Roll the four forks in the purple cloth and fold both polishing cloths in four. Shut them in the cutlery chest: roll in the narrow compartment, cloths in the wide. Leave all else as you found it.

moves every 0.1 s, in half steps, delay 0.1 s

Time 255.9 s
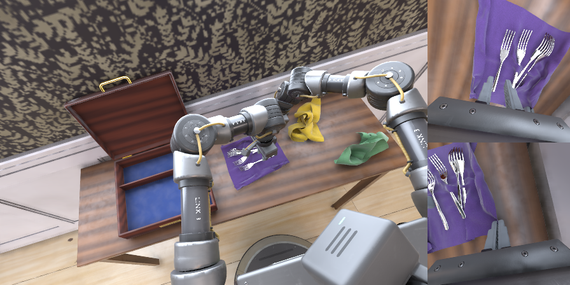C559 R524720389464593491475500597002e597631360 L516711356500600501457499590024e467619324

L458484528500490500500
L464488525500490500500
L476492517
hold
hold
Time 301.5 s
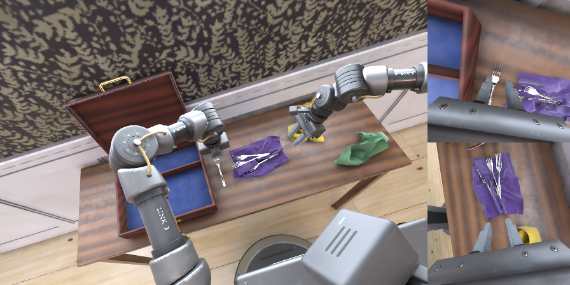C559 R545699363459591489475500597031e631619353 L472710358499600505596499527031e436611314

L513486500498488499500
L513486500500484500500
L513486500500482500500
L516486499499478497500
L519488498499474497500
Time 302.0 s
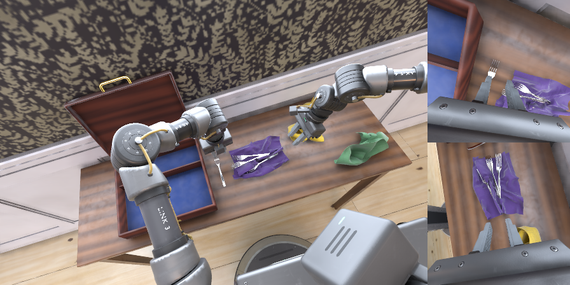C559 R545699363459591489475500597031e631619353 L476707358500600505592498540031e438610314

L517488497500470500500
L520490496500470500500
L521490497499468497500
L520490496499466497500
L520490496499464497500
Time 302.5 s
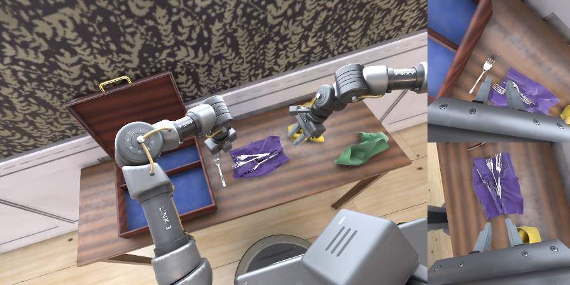C559 R545699363459591489475500597031e631619353 L480704358500600504577497563031e440610315

L520492496498462499500e515496505
L521492497498462499500
L521492497498460499500
L522494495499460497500
L520494494499460497500
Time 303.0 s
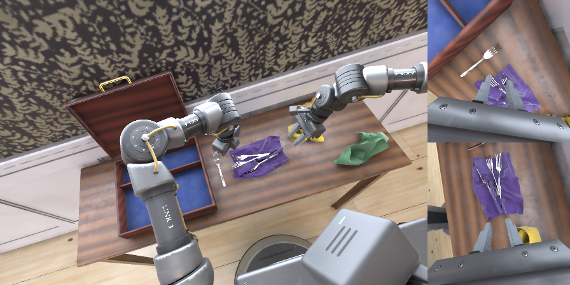C559 R545699363459591489475500597031e631619353 L486702357500600503552498586031e443611317

L520494494498462499500
L520494496498462499500
L520494496500462500500
L520494496500464500500e517490502
L518494495498466499500e520482501
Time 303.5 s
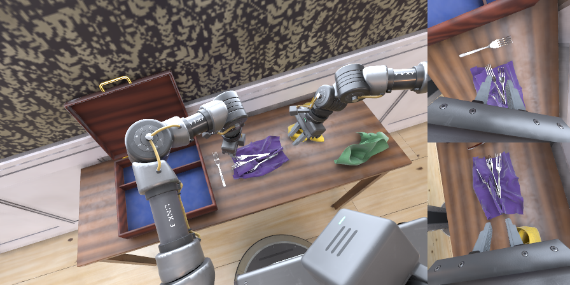C559 R545699363459591489475500597031e631619353 L491701356500600502521498598031e446611318

L516494494498468499500e517486502
L515496496498470499500e512498503
L515496496500470500500e510500503
L512496497500474500500
L512496497500478500500
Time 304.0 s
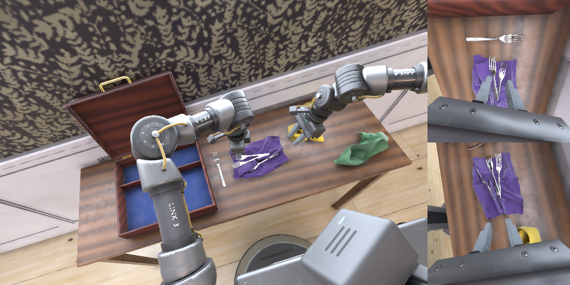C559 R545699363459591489475500597031e631619353 L495700355500600501494499600031e449610318

L512496499498480499500
L510496498498484499500e509494500
L505498498500490500500e505490498
hold
hold
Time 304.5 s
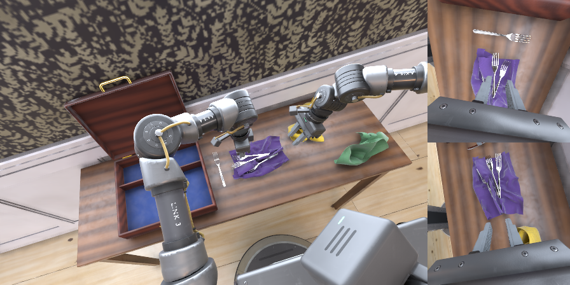C559 R545699363459591489475500597031e631619353 L497699355500600501483499599031e451609319

hold
hold
L489522490500492500497
L481546480500484500495
L476562475500480500500
L478562481500482500500
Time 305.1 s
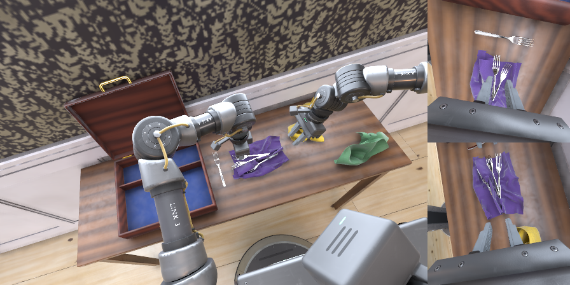C559 R545699363459591489475500597031e631619353 L494705352500600501476499597026e447614319

L488558488
L497550496
L501538498
L500524500
L500514500
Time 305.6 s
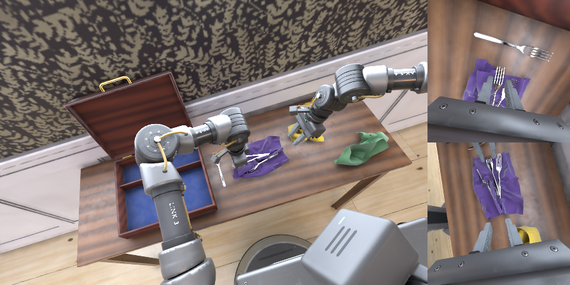C559 R545699363459591489475500597031e631619353 L492717350500600501470499595026e445622320

L500510500
L500508500
L500506500
hold
hold
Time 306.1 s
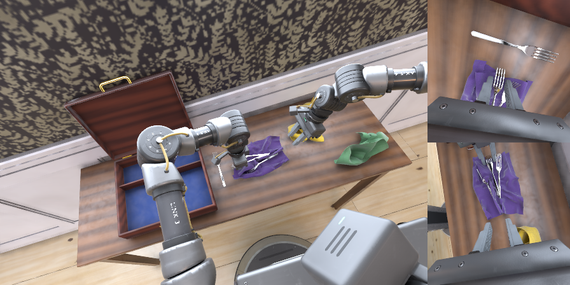C559 R545699363459591489475500597031e631619353 L492720350500600501470499595026e446624321

hold
L500500500500500500494
hold
hold
hold
L499498497500500500490
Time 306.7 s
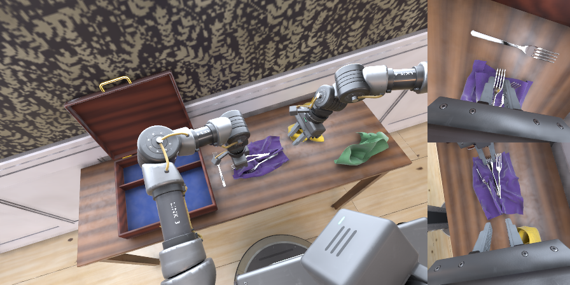C559 R545699363459591489475500597031e631619353 L492720350500600501470499595020e446624321

hold
L500500500
hold
L500500500
hold
hold
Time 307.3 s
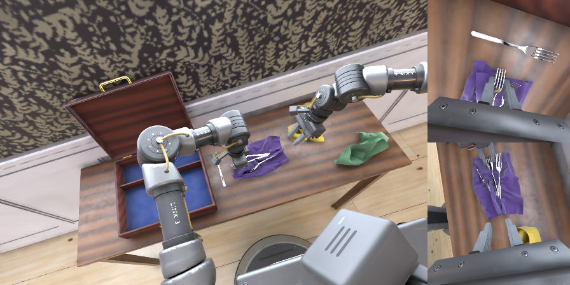C559 R545699363459591489475500597031e631619353 L492720350500600501470499595018e445624321

hold
L498496499
L496492498
L492486498
L488482497
L488480497e488480492
L488482497e490480493
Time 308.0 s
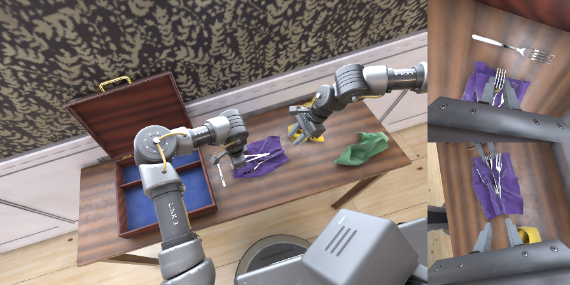C559 R545699363459591489475500597031e631619353 L490717350500600501470499595018e443621319

L493486497
hold
L500500500
hold
L500500500
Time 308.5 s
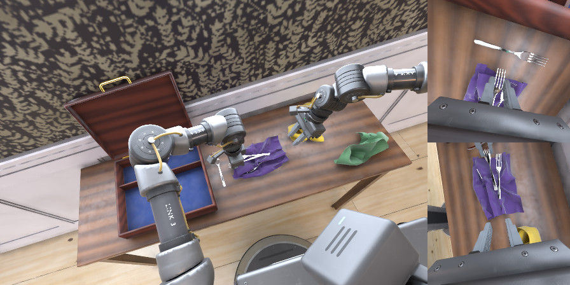C559 R545699363459591489475500597031e631619353 L489715349500600501470499595018e443620319

hold
L497494501500504500500
L490482506500514500500
L484472510500526500500
L481470513500532500500
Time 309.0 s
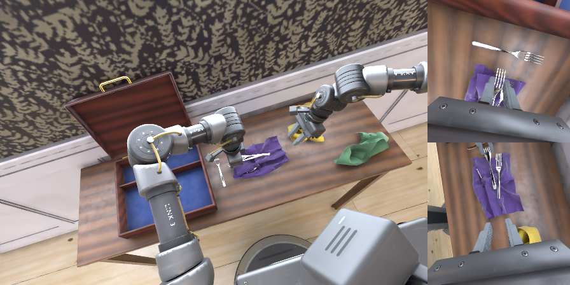C559 R545699363459591489475500597031e631619353 L487712350500600501479499598018e442617318

L483478512500534500500
L487488514500534500500
L491496514500534500500
L491500514500534500500
L492500512500534500500
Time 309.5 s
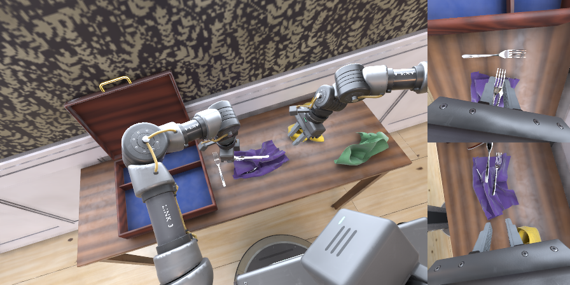C559 R545699363459591489475500597031e631619353 L484709354500600501509499600018e441614317

L492500512500534500500
L492500512500536500500e505490498
L492500512500536500500e505488498
L492498512500536500500e505488498
L493500510500536500500
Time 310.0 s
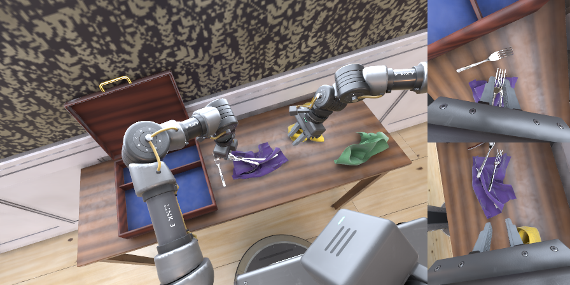C559 R545699363459591489475500597031e631619353 L482709357500600500539500592018e443612317

L493500510500536500500
L492500512500534500500
L494500513500534500500
L495500511500534500500
L495500511500536500500
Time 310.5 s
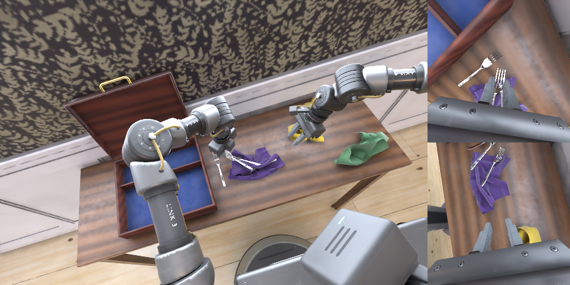C559 R545699363459591489475500597031e631619353 L481709359500600500565500576018e444611317

L495500511500534500500
L495500511501532498500
L495502511500532500500
L494502513500532500500
L497502512500530500500
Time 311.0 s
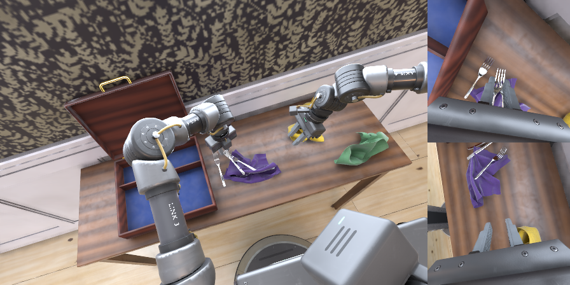C559 R545699363459591489475500597031e631619353 L479710362500600500584500554018e446610318

L497500512500528500500
L497500512500528500500e501508503
L495502511500526500500
L495504511500524500500
L496508513500522500500
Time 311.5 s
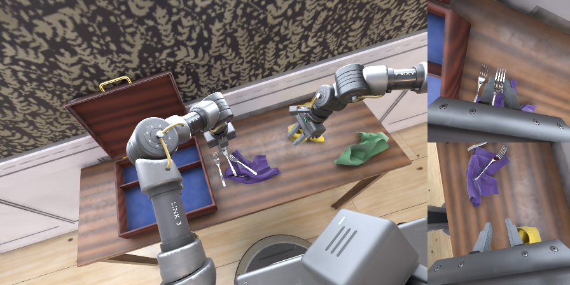C559 R545699363459591489475500597031e631619353 L478710365501600500594500533018e447611318

L498518514500522500500e504520506
L498528513500520500500e500534509
L497536510500518500500
L498534508502512501500
L498524504502506501500
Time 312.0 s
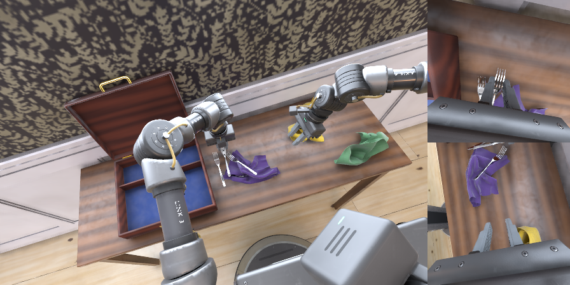C559 R545699363459591489475500597031e631619353 L477717368500600500598500518018e449618321

L500514500
L500510500
L500508500
L500506500
L500504500
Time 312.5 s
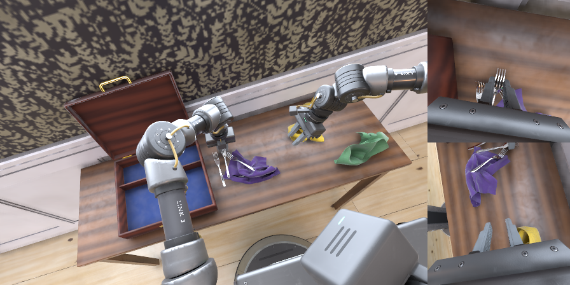C559 R545699363459591489475500597031e631619353 L477720368500600500599500517018e449620321

hold
hold
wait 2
L500502500498500499507
hold
L500502500500500500510
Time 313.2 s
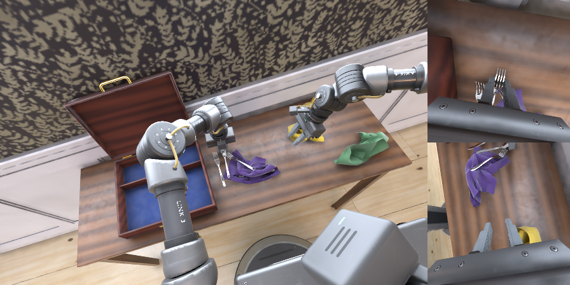C559 R545699363459591489475500597031e631619353 L477720368501600500599499517018e449620321

L500502500500500500508
hold
hold
L499492497
L501476494
